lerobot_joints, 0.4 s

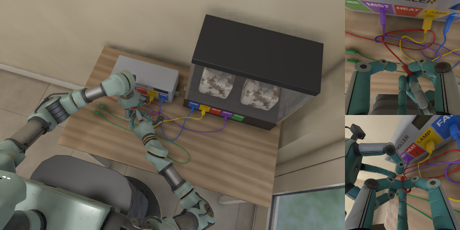R joints 17 32 -52 113 12 -31 -141, 492 -15 96, 70 65 -29, -23 -18 -96, 1, tips 0 -8 133, 8 5 133, -7 5 133. L joints 54 7 -56 86 101 -138 -122, 509 8 98, 3 -4 -100, 59 -81 5, 28, tips 0 22 132, 18 -11 133, -19 -11 132. Torso joints 435. Base. Camera 138 -257 1101, 36 8 -93, 29 -96 4
{"right_j1.pos": 17.0, "right_j2.pos": 31.8, "right_j3.pos": -51.8, "right_j4.pos": 113.3, "right_j5.pos": 12.0, "right_j6.pos": -31.4, "right_j7.pos": -140.7, "right_grip.pos": 1, "right_thumb_x.pos": 0.0, "right_thumb_y.pos": -7.9, "right_thumb_z.pos": 132.9, "right_index_x.pos": 8.2, "right_index_y.pos": 4.6, "right_index_z.pos": 133.3, "right_middle_x.pos": -7.4, "right_middle_y.pos": 4.5, "right_middle_z.pos": 133.2, "left_j1.pos": 53.7, "left_j2.pos": 7.3, "left_j3.pos": -56.0, "left_j4.pos": 86.4, "left_j5.pos": 100.9, "left_j6.pos": -137.5, "left_j7.pos": -121.9, "left_grip.pos": 19, "left_thumb_x.pos": 0.0, "left_thumb_y.pos": 22.3, "left_thumb_z.pos": 132.3, "left_index_x.pos": 18.5, "left_index_y.pos": -10.9, "left_index_z.pos": 132.9, "left_middle_x.pos": -18.9, "left_middle_y.pos": -10.9, "left_middle_z.pos": 132.4, "t1.pos": 434.6, "forward.pos": 0.0, "left.pos": 0.0, "turn_left.pos": 0.0}

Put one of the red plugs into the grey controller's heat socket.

{"right_j1.pos": 16.9, "right_j2.pos": 31.8, "right_j3.pos": -51.8, "right_j4.pos": 113.4, "right_j5.pos": 12.0, "right_j6.pos": -31.4, "right_j7.pos": -140.7, "right_grip.pos": 0, "right_thumb_x.pos": 0.0, "right_thumb_y.pos": 2.8, "right_thumb_z.pos": 125.4, "right_index_x.pos": -6.8, "right_index_y.pos": -4.3, "right_index_z.pos": 120.3, "right_middle_x.pos": 6.7, "right_middle_y.pos": -4.4, "right_middle_z.pos": 120.9, "left_j1.pos": 57.6, "left_j2.pos": 8.6, "left_j3.pos": -57.4, "left_j4.pos": 87.3, "left_j5.pos": 106.5, "left_j6.pos": -139.0, "left_j7.pos": -119.0, "left_grip.pos": 19, "left_thumb_x.pos": 0.0, "left_thumb_y.pos": 23.1, "left_thumb_z.pos": 132.6, "left_index_x.pos": 18.6, "left_index_y.pos": -10.9, "left_index_z.pos": 132.8, "left_middle_x.pos": -19.0, "left_middle_y.pos": -10.7, "left_middle_z.pos": 131.9, "t1.pos": 434.7, "forward.pos": 0.0, "left.pos": -0.1, "turn_left.pos": 0.0}
